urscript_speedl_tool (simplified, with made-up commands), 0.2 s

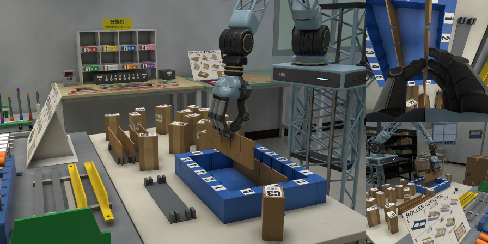R 141 335 1203, -8 99 -8, -93 -11 -34, 0, tips 0 -12 175, 30 9 177, 0 9 177, -30 9 178. Camera 548, 0 25 97, 100 2 0

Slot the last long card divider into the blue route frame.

speedl(in_tool([-0.001, -0.070, 0.037, 0.00, 0.00, 0.00]), a=5)
rq_move(255)
set_thumb([0.000, 0.000, 0.000])
set_index([0.000, 0.000, 0.000])
set_middle([0.000, 0.000, 0.000])
set_ring([0.000, 0.000, 0.000])
